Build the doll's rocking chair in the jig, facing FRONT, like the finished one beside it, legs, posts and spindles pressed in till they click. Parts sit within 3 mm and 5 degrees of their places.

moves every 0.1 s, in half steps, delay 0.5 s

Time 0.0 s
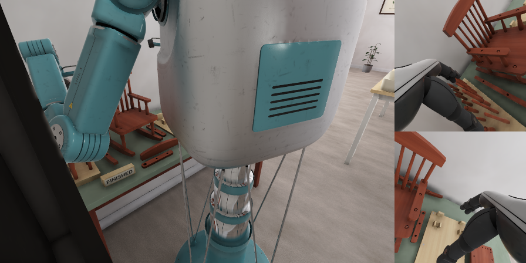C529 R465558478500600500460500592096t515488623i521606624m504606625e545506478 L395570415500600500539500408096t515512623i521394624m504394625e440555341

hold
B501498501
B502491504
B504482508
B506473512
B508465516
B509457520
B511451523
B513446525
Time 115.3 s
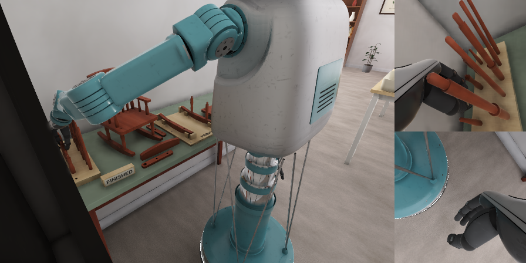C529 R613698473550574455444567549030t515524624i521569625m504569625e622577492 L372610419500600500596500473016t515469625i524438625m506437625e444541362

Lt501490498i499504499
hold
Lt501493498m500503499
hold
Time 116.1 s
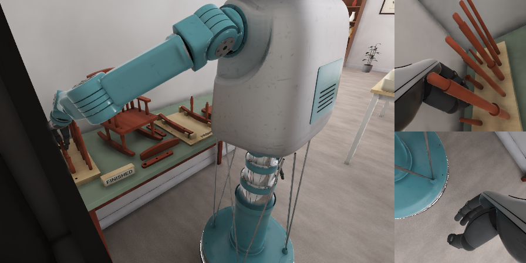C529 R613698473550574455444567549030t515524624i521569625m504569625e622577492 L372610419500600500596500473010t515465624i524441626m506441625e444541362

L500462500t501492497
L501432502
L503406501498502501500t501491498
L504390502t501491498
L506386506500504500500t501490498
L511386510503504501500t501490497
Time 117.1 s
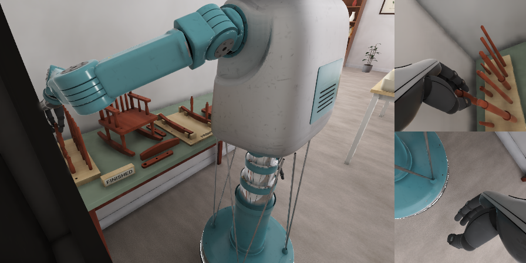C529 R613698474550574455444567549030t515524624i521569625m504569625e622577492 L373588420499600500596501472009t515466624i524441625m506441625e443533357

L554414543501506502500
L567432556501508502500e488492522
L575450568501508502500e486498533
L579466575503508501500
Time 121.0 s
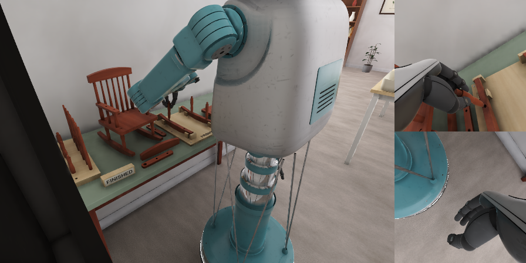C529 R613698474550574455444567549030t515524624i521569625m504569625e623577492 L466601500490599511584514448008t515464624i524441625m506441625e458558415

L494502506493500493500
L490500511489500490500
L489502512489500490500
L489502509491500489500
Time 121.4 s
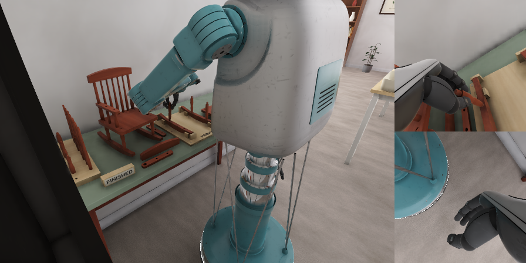C529 R613698473550574455444567549030t515524624i521569625m504569625e623577492 L466602499490599511584514448008t515465624i524441625m506442625e459559415

L493504507493500493500
L496504505495500496500
L499504503
hold
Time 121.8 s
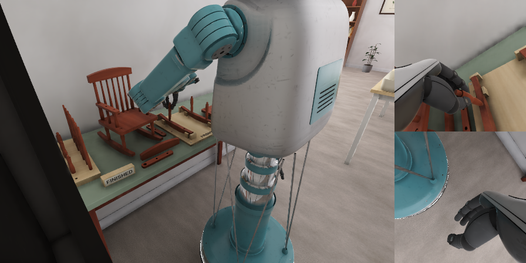C529 R613698473550574455444567549030t515524624i521569625m504569625e623577492 L466603500494600507585509447008t515465624i524441625m505442625e459558416

hold
L499506498
L499510498
L499510498
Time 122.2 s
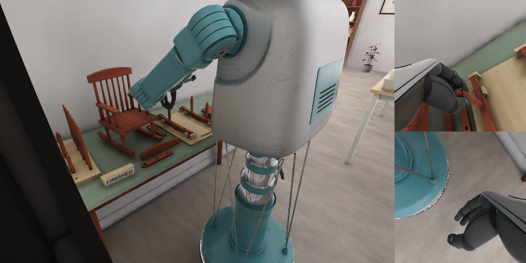C529 R613698473550574455444567549030t515524624i521569625m504569625e623577492 L464603502500600502585501447008t515465624i524441625m505442625e459557419

L500512500t501490497i499506499m500504499
Lt500496499i500502499m500501499
Lt500501500i500499500m500499500
Lt500502500m500499500
Lt500502500i500498500m500498500
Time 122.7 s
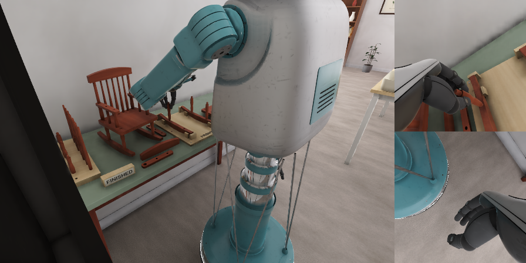C529 R613698473550574455444567549030t515524624i521569625m504569625e623577492 L464603502500600502585501447008t515465624i524441625m505442625e459557419

Lt500502500i500497500m500498500
Lt500505500i500494500m500494500
Lt500505500
Lt500504500m501496500
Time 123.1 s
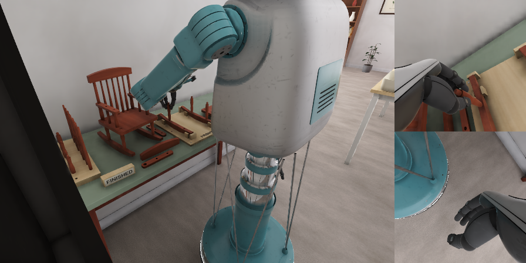C529 R613698473550574455444567549030t515524624i521569625m504569625e623577492 L464604502500600501585501447010t515466624i524441625m505441625e460557419

hold
L500496500m501499500
L500482500
L500466500e489484505
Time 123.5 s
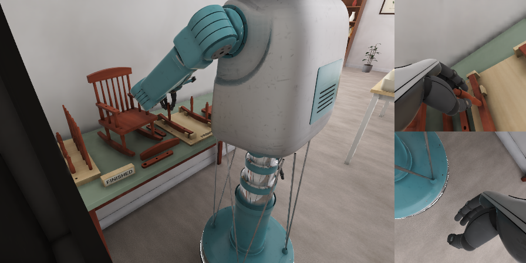C529 R613698473550574455444567549030t515524624i521569625m504569625e623577492 L464605502500600501585501447017t515469624i524437625m505438625e460557419

L500458500
L500458500
L497460502
L492464505
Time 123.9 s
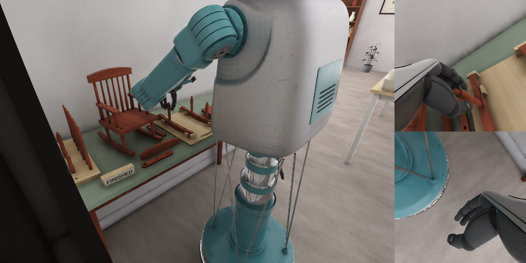C529 R613698474550574455444567549030t515524624i521569625m504569625e623577492 L464604502500600501585501447024t515473624i524434625m506434625e460557419

L483476511497500499500
L476490515
L480498510
hold
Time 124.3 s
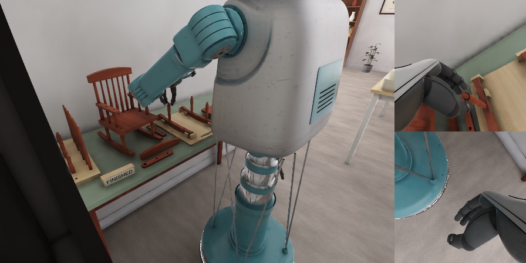C529 R613698473550574455444567549030t515524624i521569625m504569625e623577492 L464597502500600502585501447024t515473624i524434625m507433625e458554420

hold
hold
L501512502
L499522503500498500500
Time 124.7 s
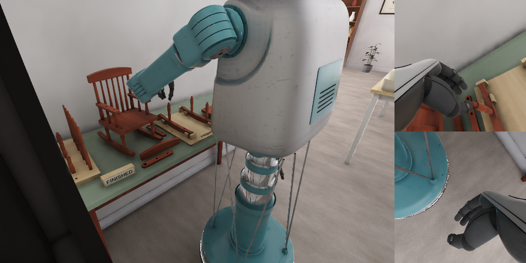C529 R613698474550574455444567549030t515524624i521569625m504569625e623577492 L461591504500600500585500447024t515473624i524434625m507433625e457552422

L499520503
L500514500
L500512500
L499512498
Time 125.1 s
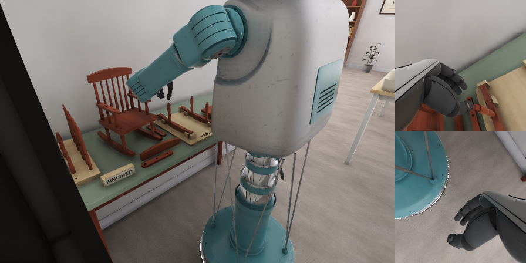C529 R613698473550574455444567549030t515524624i521569625m504569625e623577492 L460591504500600500585500447024t515473624i524434625m507433625e456551422

L499516498498500501500
L497520499t500502501
L497522499
L496524498t499504501
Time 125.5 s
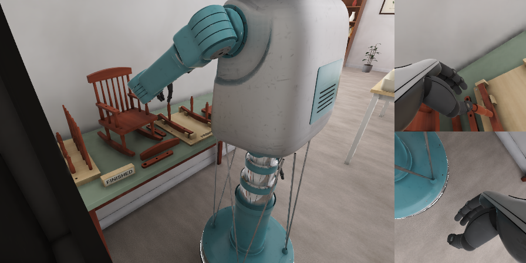C529 R613698473550574455444567549030t515524624i521569625m504569625e623577492 L460595505500600500585500448024t515472624i524434625m507433625e457552422

L498524497
L500526496t500504501
L500528496t500505501
hold
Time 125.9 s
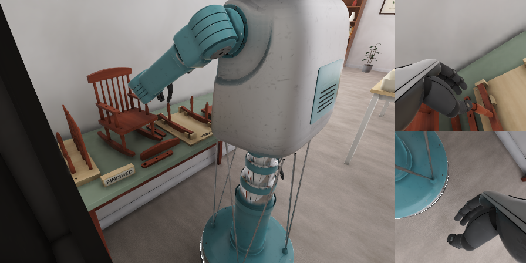C529 R613698473550574455444567549030t515524624i521569625m504569625e623577492 L459595505500600501585500448022t515471624i524434625m507433625e458553422

Lt500506502
hold
Lt499507502
L498524494
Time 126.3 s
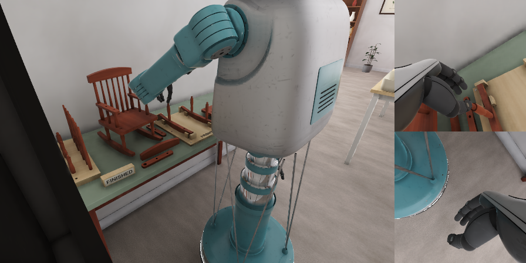C529 R613698473550574455444567549030t515524624i521569625m504569625e623577492 L459596505500600501585500448022t515471624i524434625m507433625e458553422

L498516494t499508502
L498508494e496496498
L500500496t500507501
L501488497t500504501
L502476499t500502500
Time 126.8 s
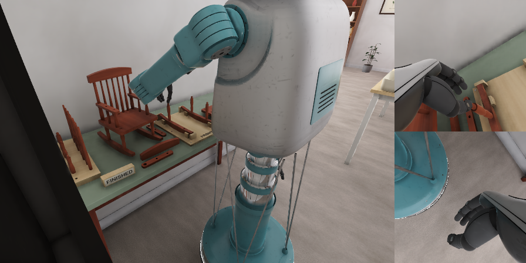C529 R613698473550574455444567549030t515524624i521569625m504569625e623577492 L459596506500600501585500448022t515471624i524434625m507433625e458553422

L500474500t500496499
L500486500t500495499
Lt500496499
hold
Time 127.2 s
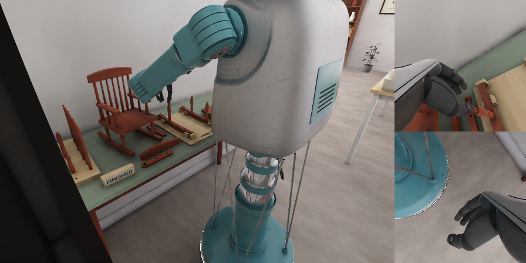C529 R613698474550574455444567549030t515524624i521569625m504569625e623577492 L459596505500600500585500448029t515478625i524434625m507433625e457552422

hold
L499510498t500499500
L499520498
L499522498501502497500
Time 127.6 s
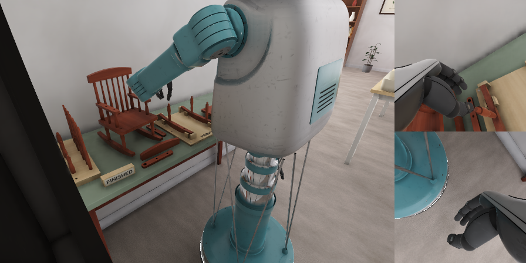C529 R613698474550574455444567549030t515524624i521569625m504569625e623577492 L459592505500600500585500448026t515475625i524434625m507433625e457551422

L500516500
L500512500500500500500
L502510499
L500508500
L499510498
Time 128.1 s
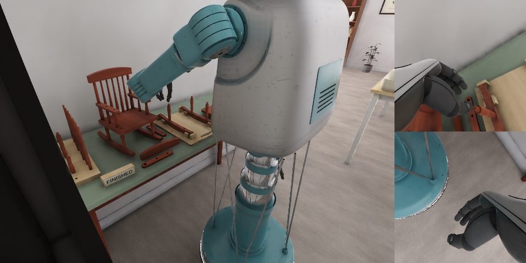C529 R613698474550574455444567549030t515524624i521569625m504569625e623577492 L459594505500600500585500448025t515473624i524434625m507433625e457552422

hold
L497510499t500501500
L498508501
Lt500502500
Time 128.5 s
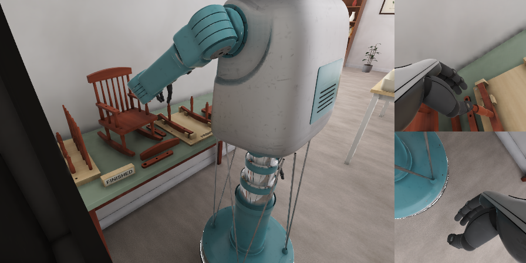C529 R613698474550574455444567549030t515524624i521569625m504569625e623577492 L459596505500600500585500447024t515473624i524434625m507433625e457553421

hold
hold
L499504498t500502501
L499500498
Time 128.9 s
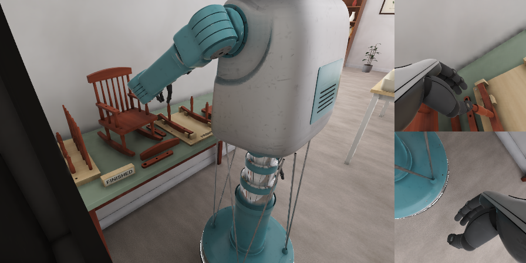C529 R613698473550574455444567549030t515524624i521569625m504569625e622577492 L459596505500600500585500447024t515472624i524434625m507433625e457553421

L499492498
L500486500
L500480500t500499500
L500482500
L500488500
L500496500
hold
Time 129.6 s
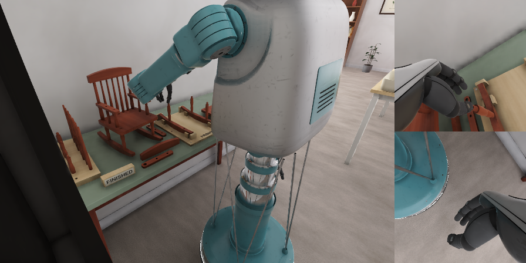C529 R613698474550574455444567549030t515524624i521569625m504569625e623577492 L459595505500600500585500447026t515474625i524434625m507433625e457552421

hold
L490480478500494500500
L478460452500490500500e470486469
L466446434500486500500
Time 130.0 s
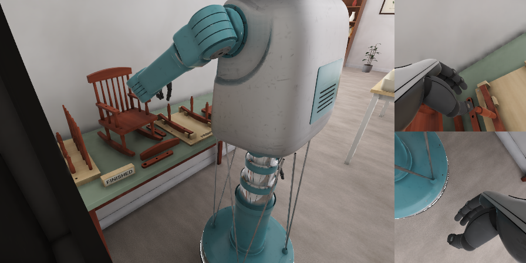C529 R613698474550574455444567549030t515524624i521569625m504569625e623577492 L459592505500600500585500447025t515474625i524434625m507433625e457551422

L458442425500486500500
L450442423499488498500
L443446423499490498500
L436452423497492499500e463472431
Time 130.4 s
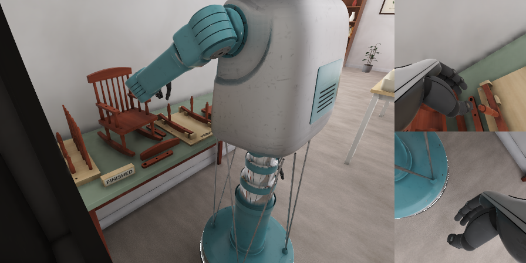C529 R613698474550574455444567549030t515524624i521569625m504569625e623577492 L457589502500600500586500450025t515474625i524434625m507433625e456551421

L429458424498494501500e465468425
L426462426500496500500e471468421
L424468427e478468419
L423472426499498498500e484468417
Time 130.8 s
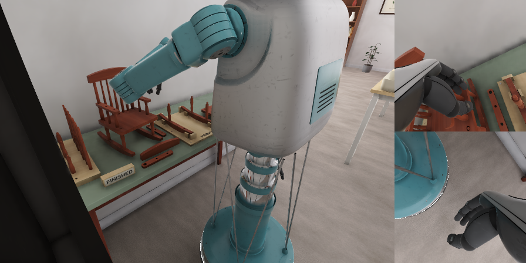C529 R613698473550574455444567549030t515524624i521569625m504569625e622577492 L448577486500600501591500458025t515474625i524434625m507433625e448547410

L422472424e491466416
L424476423e495464415
L424480420
L423486421
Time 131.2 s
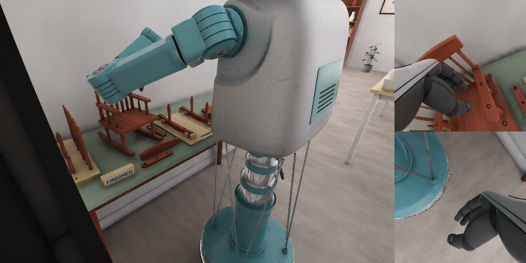C529 R613698473550574455444567549030t515524624i521569625m504569625e623577492 L433569471500600501592500461025t515474625i524434625m507433625e440541394

L421494425
L417506430501498502500
L413518435
L411530443
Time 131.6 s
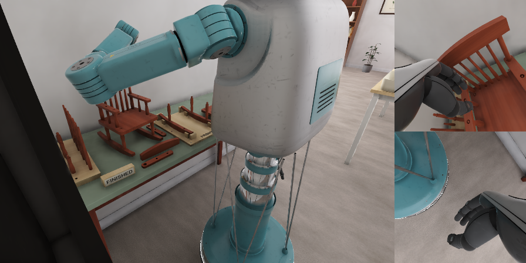C529 R613698473550574455444567549030t515524624i521569625m504569625e623577492 L417563455501600500592499462025t515474625i524434625m507433625e438534376

L411538451498498501500
L410548461
L411558469500498500500
L415568483500496500500
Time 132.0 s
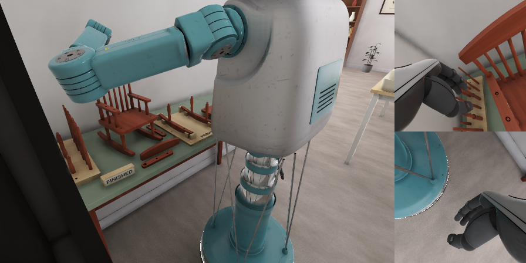C529 R613698473550574455444567549030t515524624i521569625m504569625e623577492 L399563439501600500593500462025t515474625i524434625m507433625e440528361

L421576499501494502500
L431582519499494503500
L441584531499494503500
L457572537499494503500
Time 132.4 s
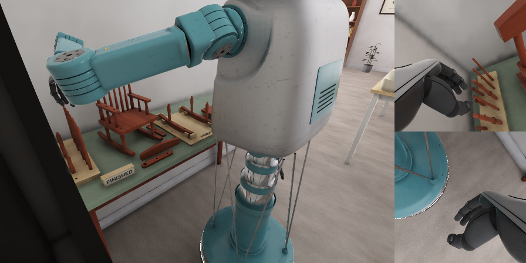C529 R613698473550574455444567549030t515524624i521569625m504569625e623577492 L380572430501600500593499463025t515474625i524434625m507433625e441527358

L472558535
L486532523
L496512512500498500500
L500502504500498500500
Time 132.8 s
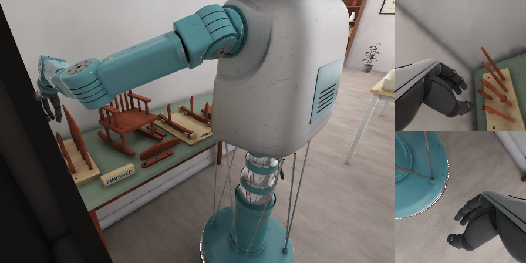C529 R613698473550574455444567549030t515524624i521569625m504569625e623577492 L364587430501600500594499467025t515474625i524434625m507433625e440535369

L501500502
hold
L500508500
L498524501499500503500
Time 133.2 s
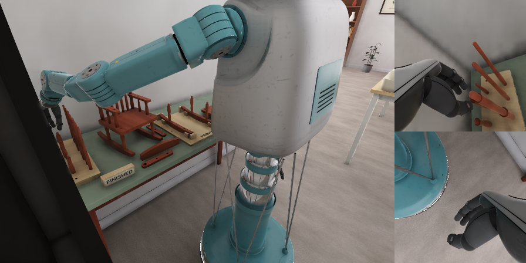C529 R613698474550574455444567549030t515524624i521569625m504569625e623577492 L359597435500600500595500469025t515474625i524434625m507433625e439539384

L498536501
L500542500
L500540500
L500540500
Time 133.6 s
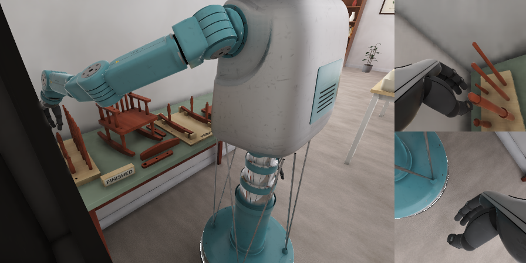C529 R613698474550574455444567549030t515524624i521569625m504569625e623577492 L359597436500600500595500469025t515474625i524434625m507433625e439539384

L500530500
hold
hold
hold
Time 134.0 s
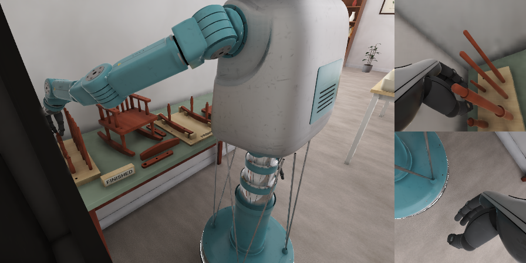C529 R613698473550574455444567549030t515524624i521569625m504569625e623577492 L359605436500600500595500469025t515474625i524434625m507433625e440542387

Lt500494500i500505500m500504500
hold
Lt500494500i500505500m500504501
Lt500494500i500505500m500504501
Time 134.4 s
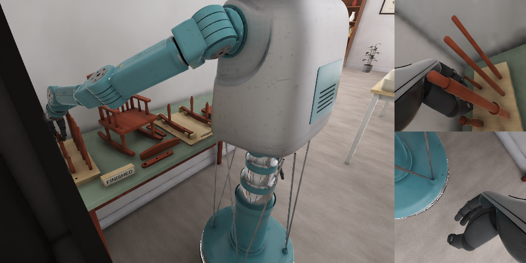C529 R613698473550574455444567549030t515524624i521569625m504569625e623577492 L359610436499600500595501469025t515474625i524434625m507433625e441543390

Lt500495500i500505500m500505500
Li500506500m500506500
Lt500496498i499502499m500502498
Lt501491497i499502499m499503498
Lt501487495i499503498m499504497
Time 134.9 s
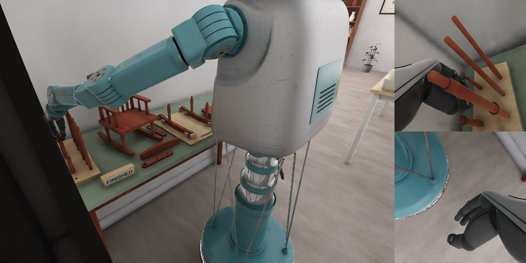C529 R613698473550574455444567549030t515524624i521569625m504569625e623577492 L359610436499600500595501469015t515468625i524438625m507437625e441543390

Lt501489496
Lt501490497i499505498m500505498
hold
hold
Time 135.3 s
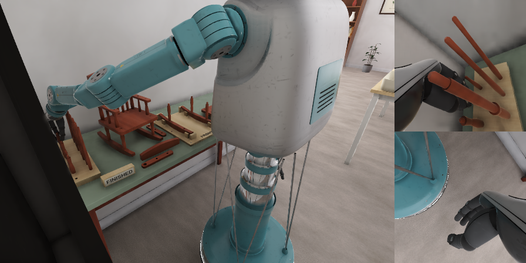C529 R613698474550574455444567549030t515524624i521569625m504569625e623577492 L359610436499600500595501469010t515467625i524442626m507440626e441543390

hold
hold
Le506512506
hold
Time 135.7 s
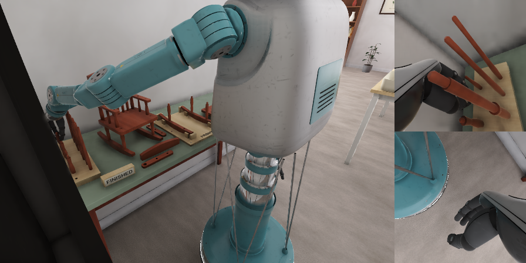C529 R613698473550574455444567549030t515524624i521569625m504569625e623577492 L359610436499600500595501469009t515464624i524441625m506440625e441543390

Le511518510
Le511518514
Le511518514
L500502500
hold
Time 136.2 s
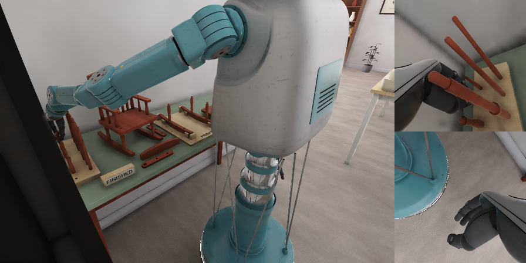C529 R613698473550574455444567549030t515524624i521569625m504569625e623577492 L358610436499600500595501469009t515464624i524442625m506440625e442544390

hold
hold
L500476500
L502448499
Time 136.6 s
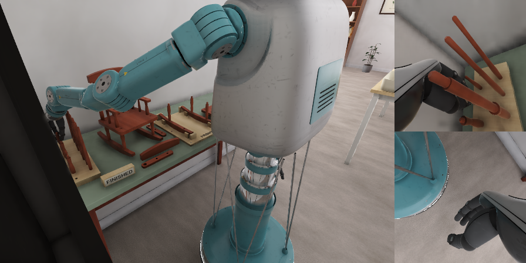C529 R613698473550574455444567549030t515524624i521569625m504569625e622577492 L359610436499600500595501469009t515464624i524442625m506440625e444548393

L503420498
L506402498
L511392498502502499500
L517390494
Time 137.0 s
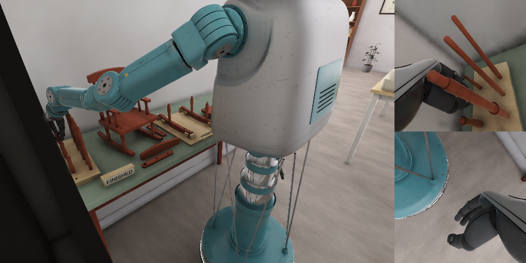C529 R613698473550574455444567549030t515524624i521569625m504569625e623577492 L359610436499600500595501469009t515464624i524442625m506440625e444548393

L528392491
L536396489500502500500
L550404485e500490460
L562412479502504499500
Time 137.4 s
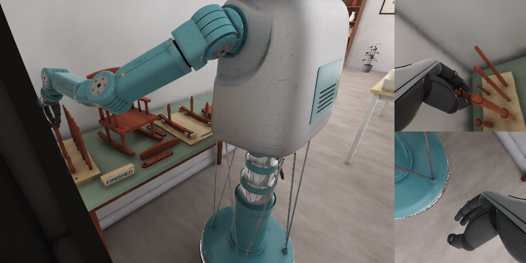C529 R613698473550574455444567549030t515524624i521569625m504569625e623577492 L359592435499600500595501469009t515464624i524442625m506440625e443546387

L574424471502504499500
L580436462502504499500
L584458450502506499500
L589482442502506499500
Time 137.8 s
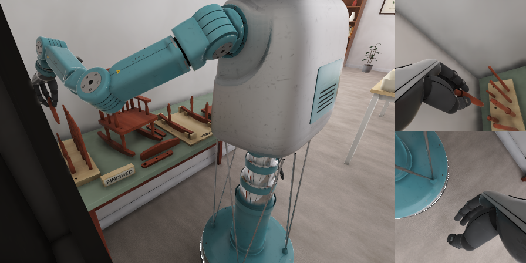C529 R613698473550574455444567549030t515524624i521569625m504569625e623577492 L366569433498600500595502468009t515464624i524442625m506440625e441542379

L590514444502506499500
L585542455502506499500e561534429
L573570469
L557588482
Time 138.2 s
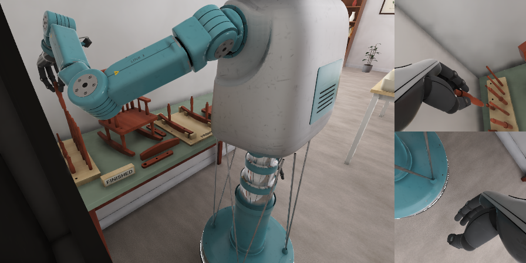C529 R613698474550574455444567549030t515524624i521569625m504569625e623577493 L382554426497600502594503466009t515464624i524442625m506440625e443541367

L540590496499502498500
L523578506
L512548507
L504520502
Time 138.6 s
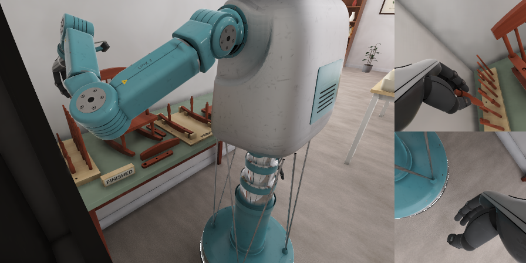C529 R613698473550574455444567549030t515524624i521569625m504569625e623577492 L400559416496600503592505462009t515464624i524442625m506440625e452543348

hold
hold
Lt500491497
B500498501
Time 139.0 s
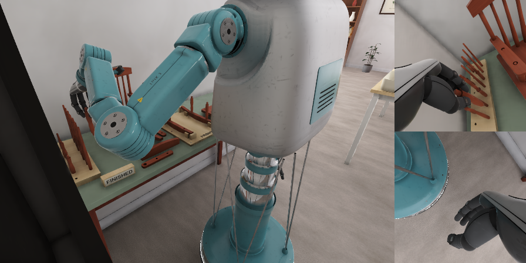C529 R613698473550574455444567549030t515524624i521569625m504569625e622577492 L407576415497600503592504461009t515464624i524442625m506440625e464554344

B498490506
B496480512
B495469517
B493460522
B492452527
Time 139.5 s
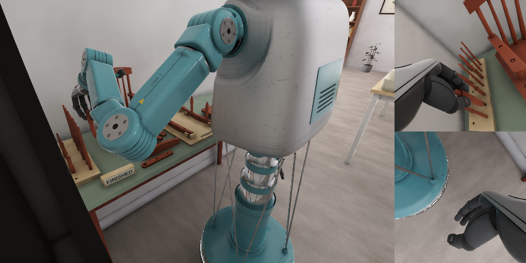C529 R613698474550574455444567549030t515524624i521569625m504569625e623577492 L407577415497600503592504461009t515464624i524442625m506440625e465555344

B491445532
B491440535
B491437536
B490436537
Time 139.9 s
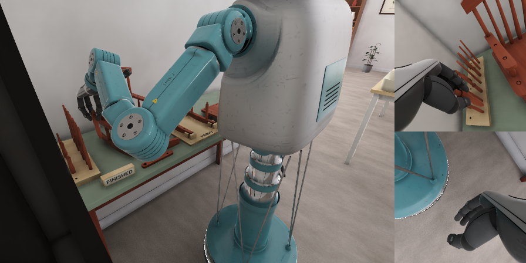C529 R618698480551574457443567547030t515524624i521569625m504569625e627577499 L414577415497600503593504464009t515464624i524442625m506440625e474555346

B490436537
B490437536
B491441534
B492447531
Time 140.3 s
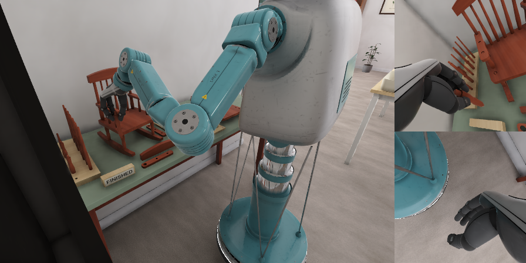C529 R631698498555574462438567542030t515524624i521569625m504569625e638577518 L435577414497600503596504473009t515464624i524442625m506440625e501555352

B493453527
B493461522
B495471517
B497481511
